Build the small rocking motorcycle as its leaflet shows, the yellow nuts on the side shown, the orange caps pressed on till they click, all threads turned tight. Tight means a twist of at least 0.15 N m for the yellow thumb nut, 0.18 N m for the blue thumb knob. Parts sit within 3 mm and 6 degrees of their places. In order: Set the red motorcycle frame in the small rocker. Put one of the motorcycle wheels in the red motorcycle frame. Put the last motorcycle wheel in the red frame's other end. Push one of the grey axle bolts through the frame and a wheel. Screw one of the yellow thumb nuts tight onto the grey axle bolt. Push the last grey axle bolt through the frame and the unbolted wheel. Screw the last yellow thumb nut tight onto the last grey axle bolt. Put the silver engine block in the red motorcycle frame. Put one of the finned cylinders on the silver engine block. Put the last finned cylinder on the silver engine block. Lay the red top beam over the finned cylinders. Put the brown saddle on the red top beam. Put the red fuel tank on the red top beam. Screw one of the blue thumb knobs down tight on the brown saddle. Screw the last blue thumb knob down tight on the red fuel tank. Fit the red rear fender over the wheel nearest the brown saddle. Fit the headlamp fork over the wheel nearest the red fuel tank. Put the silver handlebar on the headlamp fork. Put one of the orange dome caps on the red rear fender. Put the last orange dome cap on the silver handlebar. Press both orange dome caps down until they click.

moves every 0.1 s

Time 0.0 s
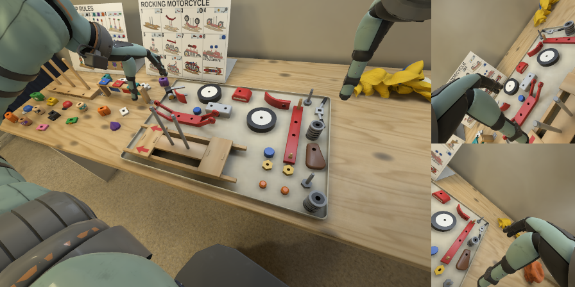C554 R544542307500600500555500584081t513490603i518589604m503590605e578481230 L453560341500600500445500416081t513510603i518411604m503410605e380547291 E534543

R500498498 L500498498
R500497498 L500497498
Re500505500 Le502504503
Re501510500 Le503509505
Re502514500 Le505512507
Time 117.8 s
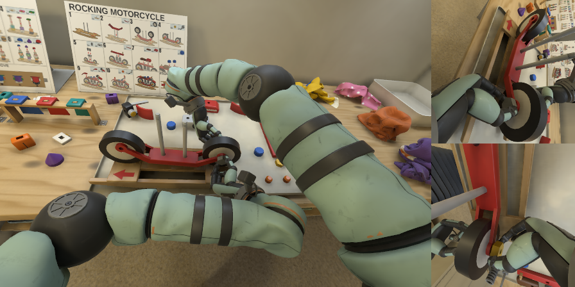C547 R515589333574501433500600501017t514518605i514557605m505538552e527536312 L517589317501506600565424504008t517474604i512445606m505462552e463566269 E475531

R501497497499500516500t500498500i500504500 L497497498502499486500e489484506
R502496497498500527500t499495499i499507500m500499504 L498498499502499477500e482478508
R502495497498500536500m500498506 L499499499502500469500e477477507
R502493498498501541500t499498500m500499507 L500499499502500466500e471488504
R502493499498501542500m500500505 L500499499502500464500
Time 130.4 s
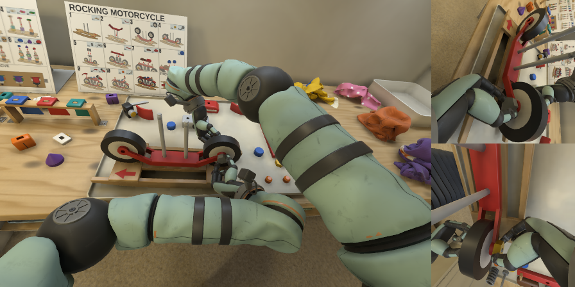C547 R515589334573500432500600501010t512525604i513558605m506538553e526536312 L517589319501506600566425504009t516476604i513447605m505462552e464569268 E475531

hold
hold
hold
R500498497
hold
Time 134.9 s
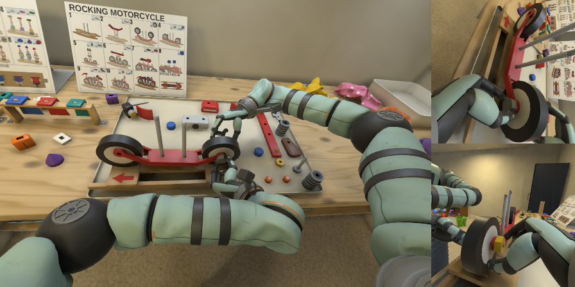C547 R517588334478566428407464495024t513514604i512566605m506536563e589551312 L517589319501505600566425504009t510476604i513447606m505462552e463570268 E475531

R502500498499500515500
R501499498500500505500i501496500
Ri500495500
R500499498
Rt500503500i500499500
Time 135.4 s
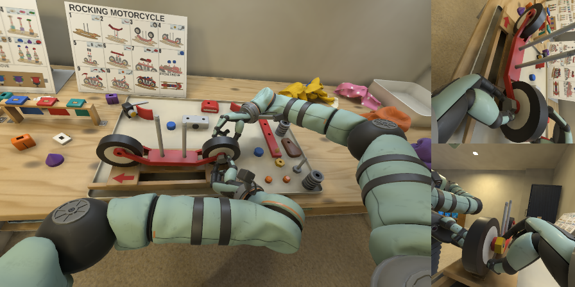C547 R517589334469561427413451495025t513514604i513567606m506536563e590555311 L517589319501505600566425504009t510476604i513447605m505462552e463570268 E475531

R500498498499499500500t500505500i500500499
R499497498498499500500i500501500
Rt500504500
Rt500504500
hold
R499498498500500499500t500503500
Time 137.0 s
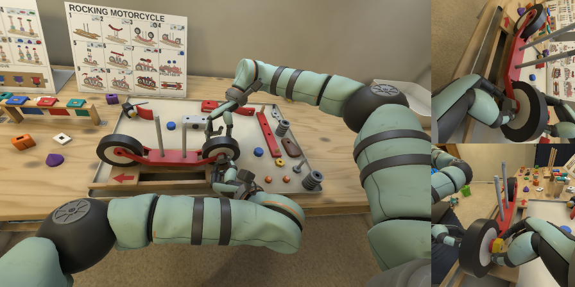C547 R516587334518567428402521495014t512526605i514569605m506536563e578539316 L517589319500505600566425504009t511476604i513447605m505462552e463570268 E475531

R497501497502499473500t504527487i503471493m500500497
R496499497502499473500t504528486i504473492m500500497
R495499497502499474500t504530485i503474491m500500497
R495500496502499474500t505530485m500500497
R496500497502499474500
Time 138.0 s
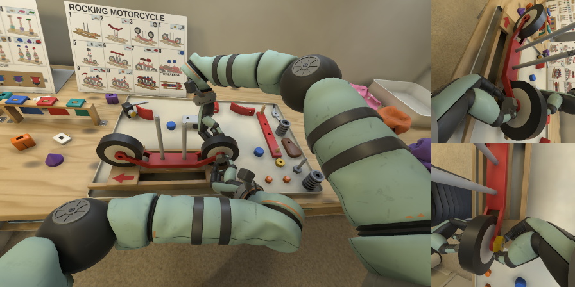C547 R516588334569524431465594498004t510531604i512558604m506536555e543532317 L517589319500505600566425504009t515476604i513446605m505462552e464570268 E475531

R498500496501499492500 Lt500471487
R498500496500499497500t508530485m500501499
hold
hold
R500498498500500500500
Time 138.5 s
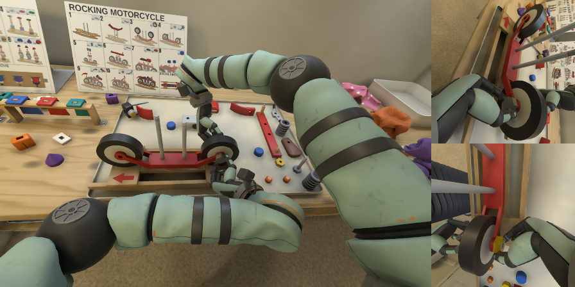C547 R516588334571518432475597500005t510530604i512558604m506537553e540532316 L517589319500505600566425504009t515475604i513446606m505462552e464570268 E475531

hold
hold
hold
R500498498500500500500
Lt499472487i507532483
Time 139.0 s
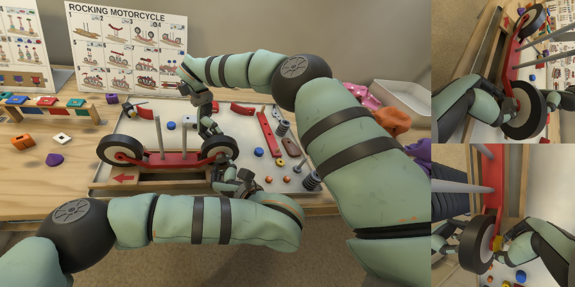C547 R516588334571519432475597501004t511531604i513559604m506537553e540531316 L517589319500505600566425504009t515476604i513446605m505462552e464569268 E475531

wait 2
Rt507528486i503477492
Rt503514495i501488497
Rt500499500i501500500
Ri501501500
Rt500499500i500501500
Rt500499499i500502500 Lt498471487i506532483
R500499497t500498499i500503500
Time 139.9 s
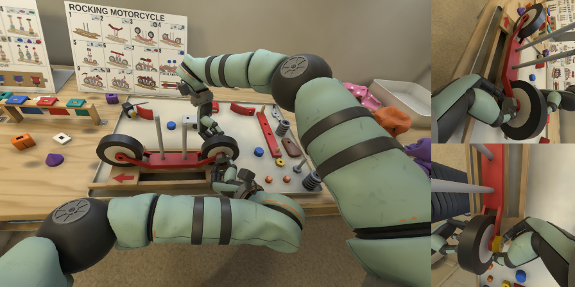C547 R516588334571519432475597501009t511527604i513561605m506537553e540531316 L517589319500505600566425504009t515476604i513446605m505462552e464569268 E475531

Rt501488500i500508501m500499504
Rt502485500i500506501m500499506
Rt502487500i500503500m500499506
Rt501495500i500498500m500500505
Ri500497500m500500504
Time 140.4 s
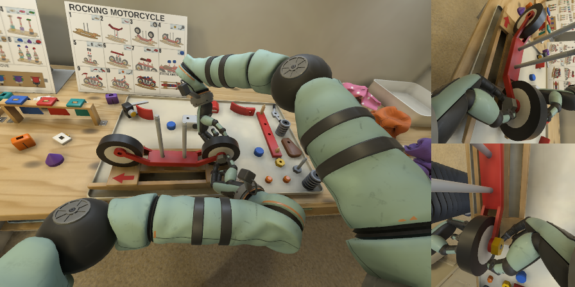C547 R516588334571519432475597500026t513513604i513567605m506536559e540531316 L517589319500505600566425504009t513475604i513446606m505462552e464570268 E475531

Rt500502500i500497500
hold
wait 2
Rt500500501 Lt500473488i506531484
R499499497 Lt499486496i502516495
R499501496499499500500 Lt501500500i501500500e499494502
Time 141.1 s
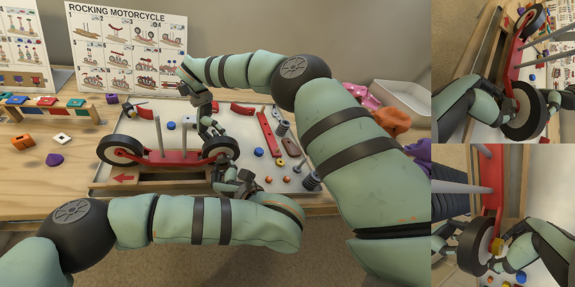C547 R516588334571519432475597500023t513514605i513564605m506536562e540532316 L517589319500505600566425504010t513476604i513446606m505462552e464570268 E475531

R499501496 L499498497t500501500i500499500
Lt500501500i500498500
Rt500500499 Lt499502500i500499500
Lt500503500i501498500
Lt500508500i501493499m500501504
Lt500507500i501492499m500502506
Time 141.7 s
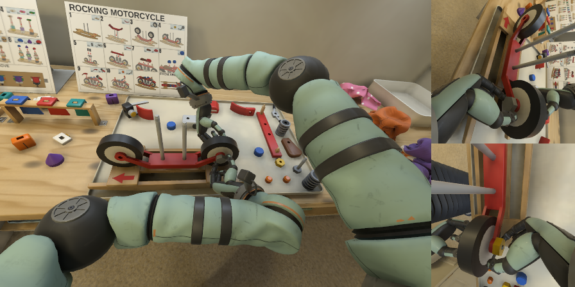C547 R515589334571518432475597499023t513514604i513564605m506536562e539532316 L517589318501505600566425503016t513480604i513440606m505463553e464568268 E475531

Lt500505500i500493499m500501507
Li500498500m500500505
Li500501500m500499504e499495502
hold
Lm500500502e499493502
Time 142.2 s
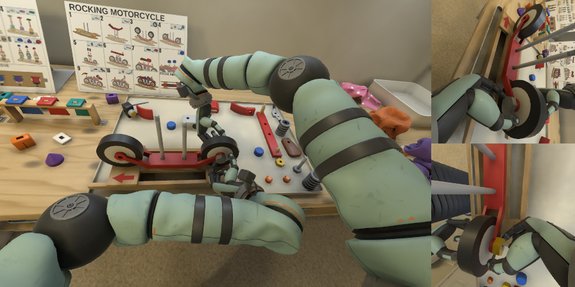C547 R515589333571518432475597499023t513514604i513564605m506536562e540532316 L517589318501505600566425503023t513485604i513436605m505463561e464567268 E475531

R500499499500500499500 Lt500499500
R500499501502500498500 L500498496500500499500
R499498504504501496500 L500498491500500497500e497509498
R498498508506502494500 L500498485500500495500e496514497
R498498511509502492500 L501498479500499492500
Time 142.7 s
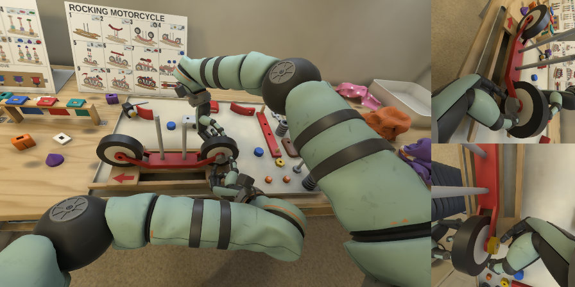C547 R515589336571517432481598505023t513514604i513564605m506536562e535533315 L517589315501505600563423503022t513485604i513436605m505464562e463569268 E475531

R499498512510502491500 L502492477500499491500e497501500
R499499512510502491500 L502485478500499492500e497479507
R499496511509502491500 L501478483500499495500
R499490510508501492500 L500480492
R499490506506501495500 L500489497500500499500
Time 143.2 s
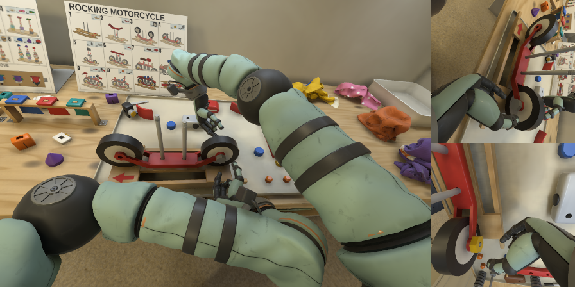C547 R514587344571517432497597522023t513514604i513564605m506536562e525538312 L518582307500505600554416504022t513484604i513436605m505464562e462558271 E475531

R500495500503500498500
hold
hold
R501498497
hold
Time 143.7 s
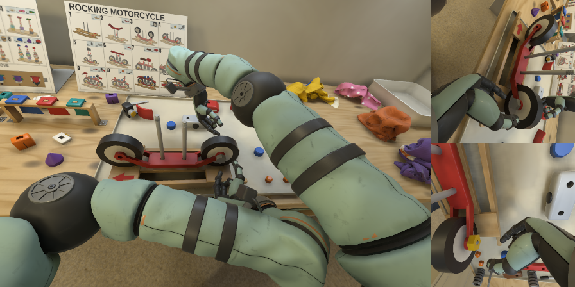C547 R514586346571518432499597525023t513514604i513564605m506536562e524539312 L518582307501505600553415504022t513484604i513436605m505464562e462558271 E475531

hold
L499497497
hold
hold
R502498496 L499498498
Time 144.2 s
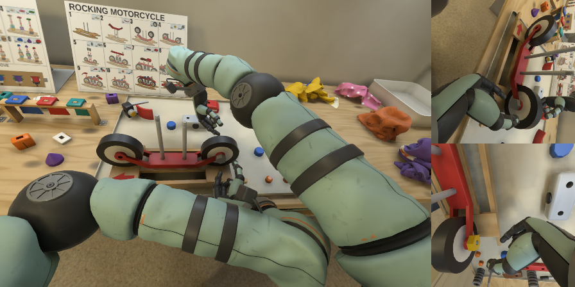C547 R514586346572518432499597525023t513514604i513564605m506536562e524539312 L518581306501505600553415504022t513484604i513436605m505464562e462557271 E475531

R506499496502500501500t500504500i500495500 L493498495
R509498495505500505500 L484498491e486481504
R513496493509499511500t500504500i500495500 L472498486e478464505
R517495492513498516500t500503500e567473511 L462497482500498499500e471462504
R521495492516498520500i501496499e576481506 L459496481499494496500
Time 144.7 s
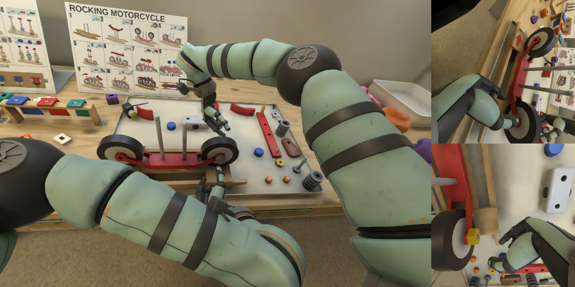C547 R519587344570532436488593534017t513518604i513559605m506536562e545527316 L509582302501505600553415503022t513484604i513436605m505464562e454543273 E475531

R523495493518499521500t500509499i501490498m500500498 L463496484498490492500
R524495492518499522500t499500500i500499500m499500500 L472494489498485487500
R523497491516499521500t500506499i500495499m500500499 L480492493497482483500
R520498492514499519500t500497501i499505501m500500501e562525486 L485492496497483484500e489496498
R517498493512499516500e555546488 L488493497498484486500e486497499
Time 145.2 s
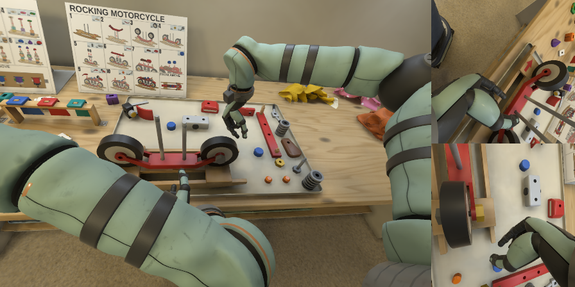C547 R531587341548578459451562561009t513523604i513553604m505536561e586526311 L491579296477511597528406518022t513484604i513436605m505464562e443533272 E475531

R518498495512499514500e547549485 L489493498498485487500e487495498
R519498495512499515500e543547479 L489492497498485486500
R521498493513499516500e541546473 L488492496498484485500
R523499492513499517500e539544467 L487492496498482484500
R524500492513498517500e537540461 L486491497498481483500
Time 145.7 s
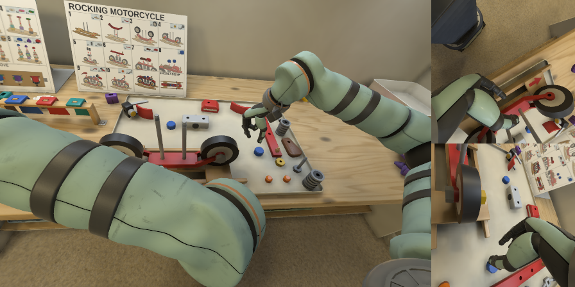C547 R541586339521596483436527572014t513520605i513558605m506536562e611550296 L484576294454525585493403525022t513484604i513436605m505464562e435529270 E475531

R528501492512498516500e533541457 L485491498498481482500
R536502490510498513500e528541453 L484491497498480481500
R545503489506497508500 L484491497498480481500
R552502488502496504500 L484490497498480481500
R553502488500495501500 L483491497497479481500
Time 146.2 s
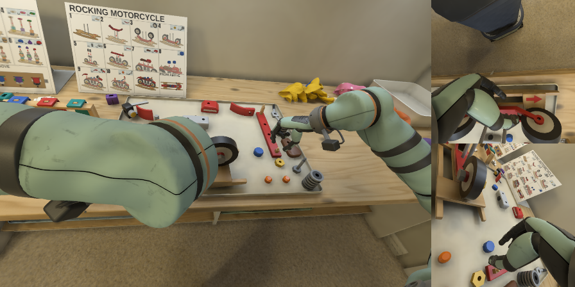C547 R561587335500600501428499570014t513520605i513558605m506536562e626569271 L475573293439549562451415518022t513484604i513436605m505464562e420529266 E475531

R551502488499495499500 L482490497497479481500
R544503490498496499500 L482490497498479481500
R530502492498498499500 L482490497498479481500e470509484
R518501494499499499500 L482490497498480480500e472512483
R508501497 L482490498498480480500e472511481
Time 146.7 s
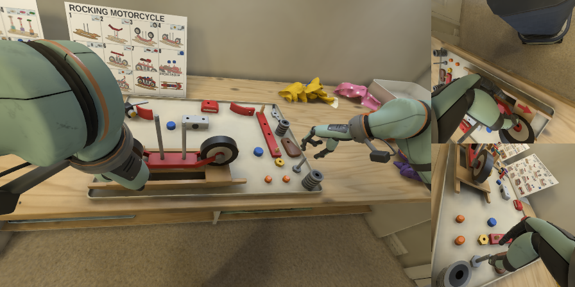C547 R580587331500600501424499565014t513520605i513558605m506536562e630571257 L466568291443574535420441495022t513484604i513436605m505464562e404532257 E475531

L481491498497479481500e473510479
R501500498 L481491497497479481500
L481491496498480481500
L481491496498480481500
L481491496498479481500
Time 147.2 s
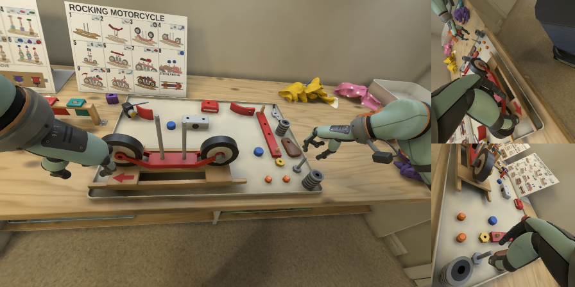C547 R581587331500600501424500565014t513520605i513558605m506536562e631571257 L456564289466593512411472463022t513484604i513436605m505464562e389537243 E475531

L480492496497480481500
L479491496497480481500
L475490495497480482500
L469487493497482484500
L460484491496484487500
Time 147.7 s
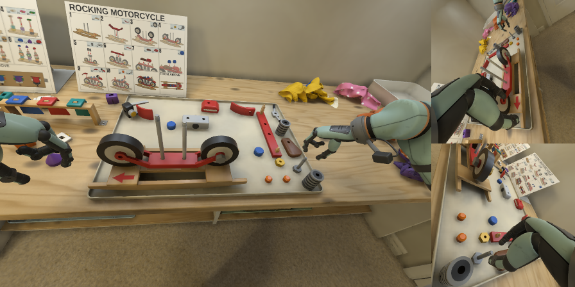C547 R581587331500600500424500565014t513520605i513558605m506536562e631571257 L446560287495600500425497434022t513484604i513436605m505464562e378540224 E475531

L453481489495485489500
L448479488494486490500
L446478488494487491500
L445478488494487492500
L446479488493488492500
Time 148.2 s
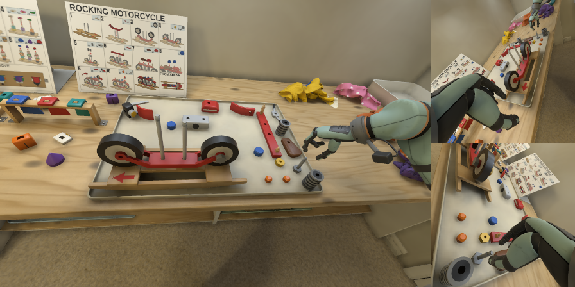C547 R582587331500600500424500565014t513520605i513558605m506536562e631571257 L417548281520598492448503414022t513484604i513436605m505464562e375534201 E475531

L450480488494489492500
L458483490495490494500
L471488493496493496500
L483493495497496498500
hold
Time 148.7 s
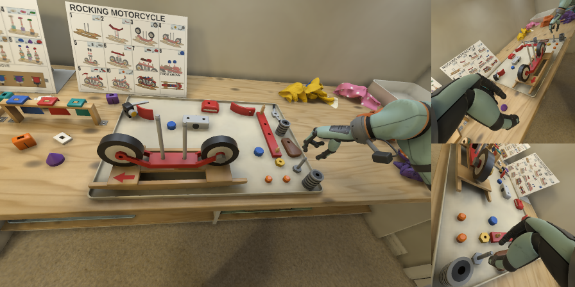C547 R582587331500600500424500565014t513520605i513558605m506536562e631571257 L398541277532594488463501407022t513484604i513436605m505464562e375531195 E475531

hold
L500499499
hold
hold
hold
R500499501 L501499500
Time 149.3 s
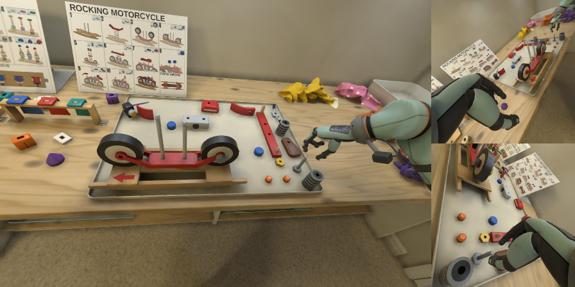C547 R582587331500600500424500565014t513520605i513558605m506536562e631571257 L397541276532594487463500407022t513484604i513436605m505464562e375531195 E475531

L502500500
R500498500
hold
R500498499
hold
R500502500
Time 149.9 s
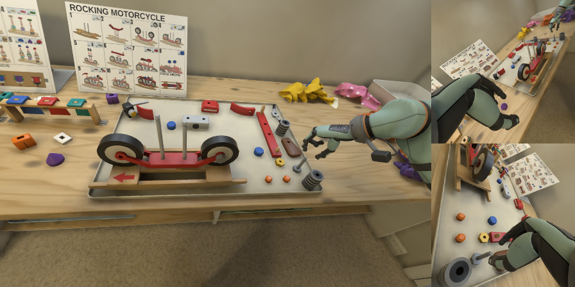C547 R581587332500600500424500565014t513520605i513558605m506536562e631571258 L397541277532594487463500407022t513484604i513436605m505464562e375531195 E475531

R500507500
R500513500499500500500
R500517500 L500498499
R500517500
R500515500
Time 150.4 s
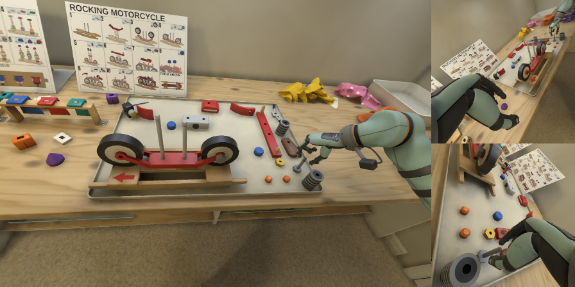C547 R581596332500600499424501565014t513520605i513558605m506536562e630574257 L397541277532594487463500407022t513484604i513436605m505464562e375531195 E475531

R500510499
R500505499
R500502499
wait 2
Rt500503500i500499500
Rt500507500i500496500
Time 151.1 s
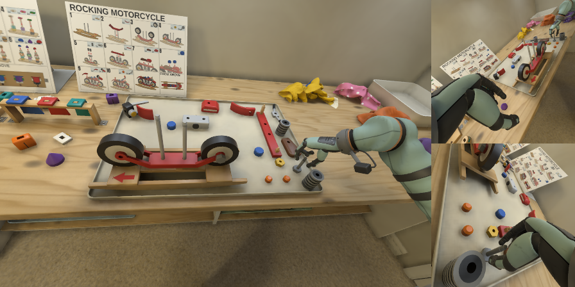C547 R581599332500600499424501565014t513521605i513558605m506536562e630576256 L397541277532594487463500407022t513484604i513436605m505464562e375531195 E475531

hold
Rt500506500i500495500
Rt500505500i501495500
Rt500505500i501495500
Rt500505500i501495500
